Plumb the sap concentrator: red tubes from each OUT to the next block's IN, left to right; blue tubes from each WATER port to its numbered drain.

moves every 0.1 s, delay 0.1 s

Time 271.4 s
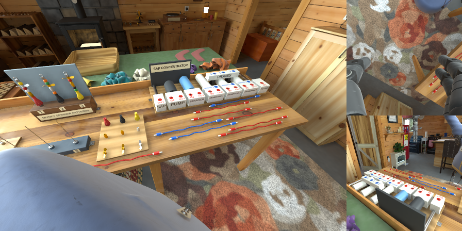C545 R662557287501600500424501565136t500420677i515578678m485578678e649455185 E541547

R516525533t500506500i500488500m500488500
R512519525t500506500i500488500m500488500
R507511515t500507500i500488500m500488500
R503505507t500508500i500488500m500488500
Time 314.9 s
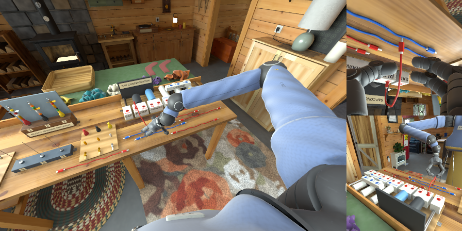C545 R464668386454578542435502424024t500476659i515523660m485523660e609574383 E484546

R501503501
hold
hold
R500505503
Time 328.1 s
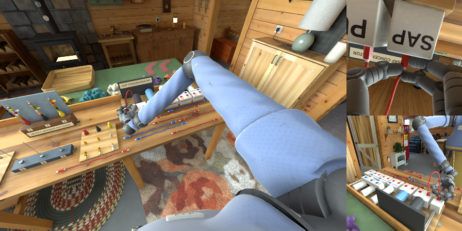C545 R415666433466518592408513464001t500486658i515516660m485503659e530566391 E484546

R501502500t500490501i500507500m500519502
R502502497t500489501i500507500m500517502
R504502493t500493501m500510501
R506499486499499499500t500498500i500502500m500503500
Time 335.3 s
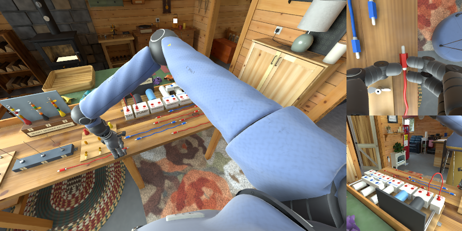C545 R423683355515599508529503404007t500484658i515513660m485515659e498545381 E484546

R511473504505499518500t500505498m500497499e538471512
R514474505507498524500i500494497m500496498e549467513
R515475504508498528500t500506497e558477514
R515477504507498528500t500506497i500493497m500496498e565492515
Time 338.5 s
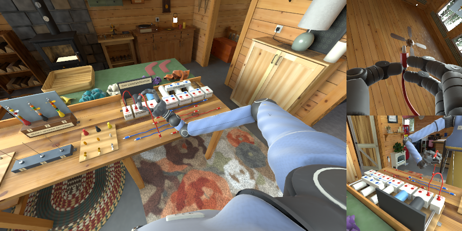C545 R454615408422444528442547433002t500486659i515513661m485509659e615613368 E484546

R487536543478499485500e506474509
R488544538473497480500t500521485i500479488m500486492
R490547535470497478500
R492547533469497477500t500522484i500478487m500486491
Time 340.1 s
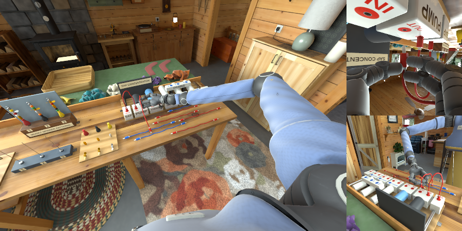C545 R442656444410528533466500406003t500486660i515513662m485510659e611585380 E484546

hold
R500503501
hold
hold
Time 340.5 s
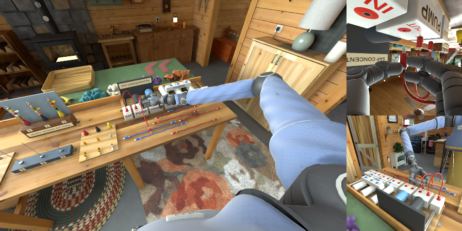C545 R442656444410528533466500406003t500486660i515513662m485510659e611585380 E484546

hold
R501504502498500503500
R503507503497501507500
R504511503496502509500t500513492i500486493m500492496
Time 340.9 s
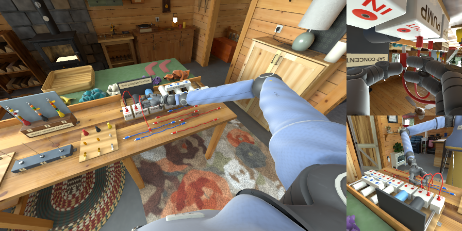C545 R442657444409526533466497406003t500486660i515513662m485510659e611586379 E484546

R505512503496502509500
R503513503497501506500i500487493m500493496e500510497
R501513502e497504500
R500511502e497501501
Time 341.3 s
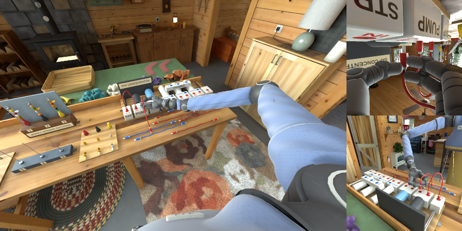C545 R444661445407518533464490407003t500486660i515513662m485510659e611594377 E484546

R500511501e499501500
R501508501
R501506501
Ri500486493
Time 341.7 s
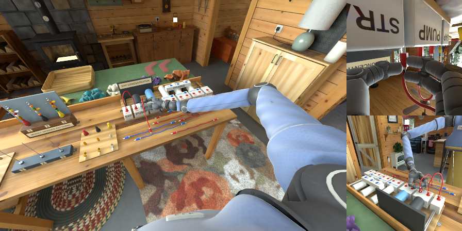C545 R444664444407518534464490407003t500486660i515513662m485510659e610597377 E484546

Rt500516490i500484492m500491495
Rt500518488i500482490m500489493
Rt500520487i500481489m500487493
Rt500522484i500479487m500486491
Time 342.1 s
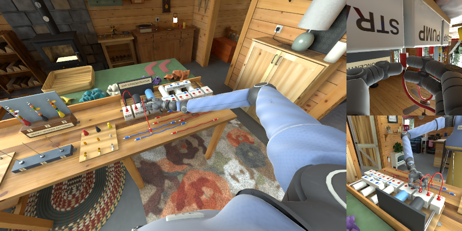C545 R444664445408518534464490407002t500486660i515513662m485509659e610597377 E484546

Rt500523483i500477486m500485490
hold
R501505501
R501507501
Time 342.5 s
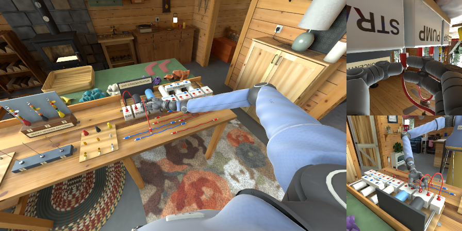C545 R444664445408518534464490407002t500486660i515513662m485509659e610597377 E484546

R500509501
R500511501
R501513501
R501513501
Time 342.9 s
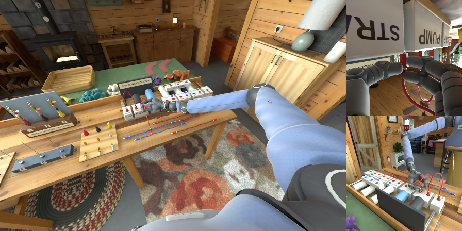C545 R444665445407518534464490407002t500486660i515513662m485509659e609598377 E484546

R501515500
R501516500499500500500
R501516501
hold
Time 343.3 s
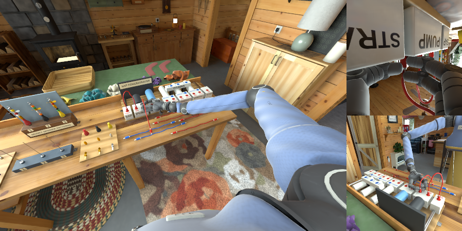C545 R444667446407517534464490407002t500486660i515513662m485509659e609599378 E484546

hold
hold
R500506501
R500502502e502490503
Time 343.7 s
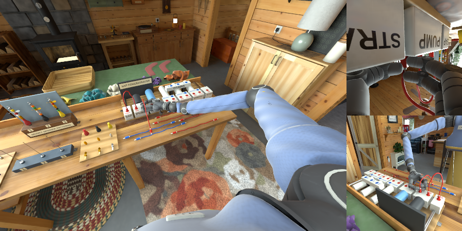C545 R444667446407517534464490407002t500486660i515513662m485509659e608600378 E484546

R500500502
R500499502
hold
hold
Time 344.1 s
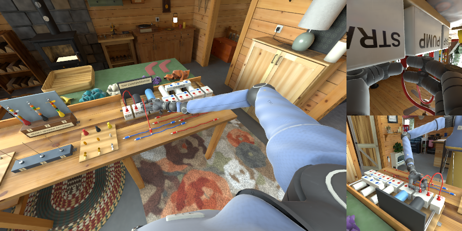C545 R444666445407518533464489407002t500486660i515513662m485509659e609598377 E484546

R501501500500500500500
hold
hold
hold
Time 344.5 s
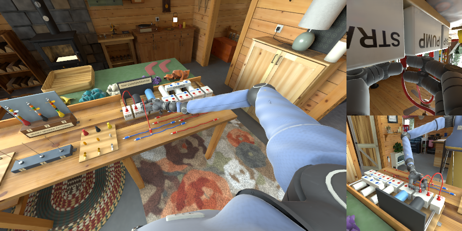C545 R444666444408518533464489407002t500486660i515513662m485509659e609598376 E484546

R500501501t500522484i500479487m500487492
R500500501t500512491i500489492m500495496
R500500502t500498497i500503497m500508500
R500500502500500501500t500490500i500510498m500513501
Rt500489501i500511499m500513501
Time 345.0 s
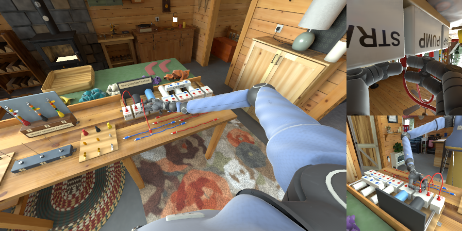C545 R444666444407518533464489407006t500485659i515514660m485513659e609598376 E484546

Rt500491500i500508500m500510501
Rt500497499i500503500m500504500
Rm500500501
Rm500499500
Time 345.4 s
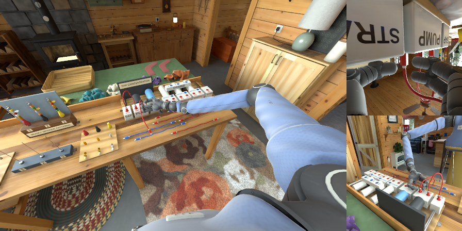C545 R444665445407517534464489407025t500475658i515523660m485524660e609598377 E484546

Rm500499500
R503502501
R506501499
R512499497
R520498494
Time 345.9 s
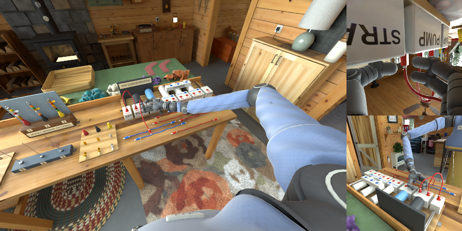C545 R445665444407517534464489407025t500476658i515523660m485523660e610598376 E484546

R530498491
R542499487e538484486
R547499481499501499500
R543500473497504495500
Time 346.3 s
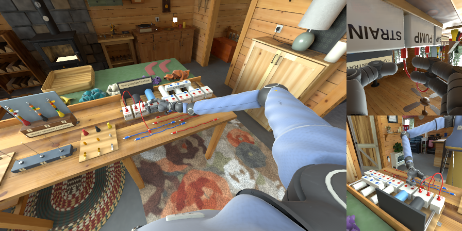C545 R457664440408518534464489407025t500476658i515523660m485523660e621594372 E484546

R531502464495507491500
R515502454492511486500e525474490
R501502447489515482500e509473501
R492501447489516480500e491474513
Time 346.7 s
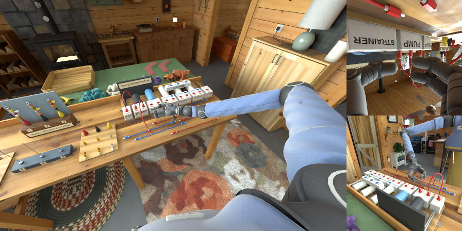C545 R470664424415531542453488413025t500476658i515523660m485523660e636587364 E484546

R488503449489516480500e472476524
R489502459491514483500
R492503470493511486500
R494504477493509488500
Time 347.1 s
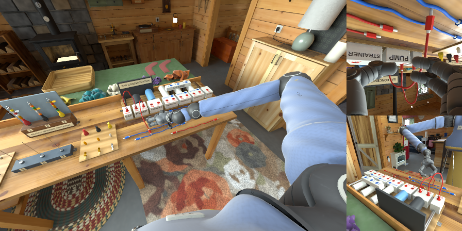C545 R467664404437558552432491428025t500476658i515523660m485523660e629579372 E484546

R494503479493509489500
R493504479493509489500e429471535
R492506480494509489500
R492507482495509489500
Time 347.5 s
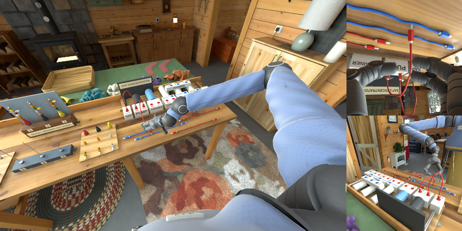C545 R464665393453571553422496437025t500476658i515523660m485523660e610573383 E484546

R493506489496507491500
R495506497
R498505501499502497500
hold
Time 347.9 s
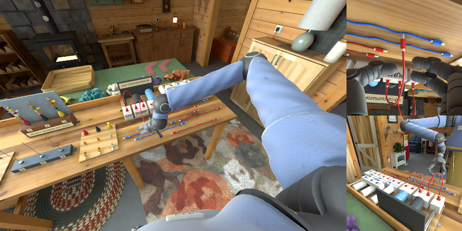C545 R462667387465578553417501444025t500476658i515523660m485523660e590567390 E484546

hold
hold
hold
hold
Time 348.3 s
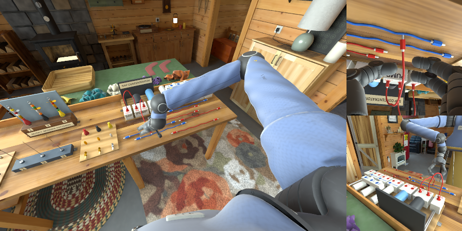C545 R462667388467578553416502445025t500476658i515523660m485523660e587567391 E484546

hold
hold
hold
R500508503502498502500
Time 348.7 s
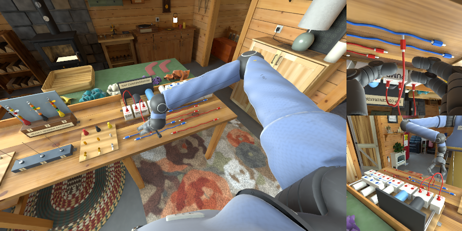C545 R462667387467578553416502445025t500476658i515523660m485523660e586567391 E484546

R499514504504496503500
R500517505506495504500
R499518505507495505500e516516494
R499519506507495505500e520521491
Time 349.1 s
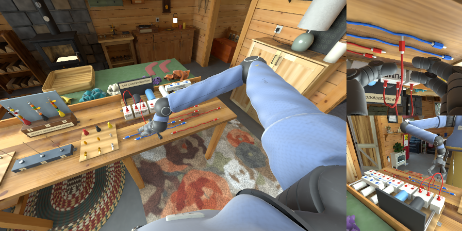C545 R461671389463574555419503442025t500476658i515523660m485523660e593573390 E484546

R499519506507495505500e525527488
R498519507507495505500e525530486
R497519508507495505500e520528487
R496515509506496504500e511521491
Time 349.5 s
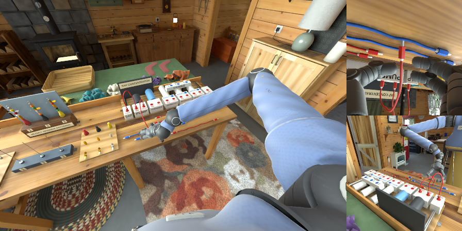C545 R460678390456567560422505437025t500476658i515523660m485523660e603584384 E484546

R495511509t500502500i500498500m500497500e503516495
R496507507t500505500i500495500m500495500e499509498
R497506505m500495500
Rt500504500i500495500m500495500
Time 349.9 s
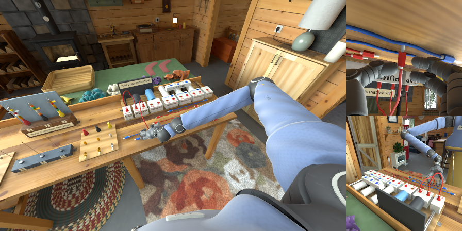C545 R458682394452562562424506435021t500478658i515521660m485521660e606591380 E484546

Rt500503500i500495500m500495500
Rt500503500i500495500m500495500
Rt500503500i500495500m500495500
Rt500504500i500495500m500495500
